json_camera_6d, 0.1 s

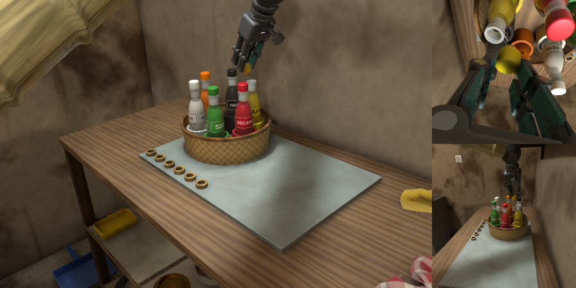R 81 -243 1123, -23 61 76, -82 30 -49, 28. Camera 581, -6 -89 -45
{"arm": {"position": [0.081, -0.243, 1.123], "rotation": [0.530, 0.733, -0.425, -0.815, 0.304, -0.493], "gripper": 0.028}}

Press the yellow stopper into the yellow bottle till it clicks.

{"arm": {"position": [0.097, -0.240, 1.146], "rotation": [0.530, 0.736, -0.422, -0.818, 0.310, -0.485], "gripper": 0.000}}
